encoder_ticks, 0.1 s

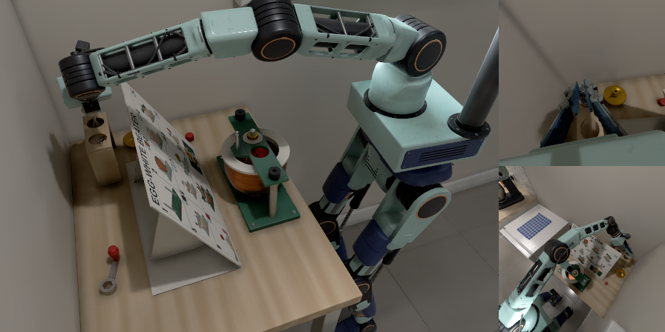R joints -13 68 -31 43 -23 64 -91, 762 -181 197, 17 -75 -64, -98 -22 0, 13. Torso joints 422. Base. Camera 574 720 758, -17 -70 -69, -97 24 0
1900,2826,1698,2533,1782,2778,1014,13,422,0,0,2048

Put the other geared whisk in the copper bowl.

1910,2792,1705,2501,1781,2824,973,0,422,0,0,2048
